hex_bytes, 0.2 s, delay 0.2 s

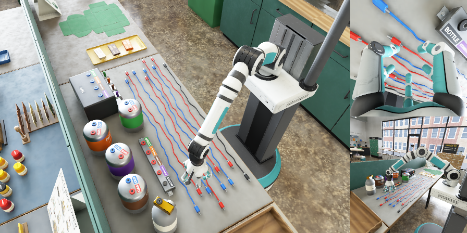R 94 1203 604, 0 100 0, -17 0 98, 74, tips 0 -45 147, 43 -14 146, 26 36 146, -26 36 147, -43 -14 146. Base. Camera 1285, 0 78 63, 100 0 0

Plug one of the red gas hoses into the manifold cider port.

80A7DC8528008008008FB8008337FF7D78137FA7E37E37FA81F7DF7FF8288037FA800800800
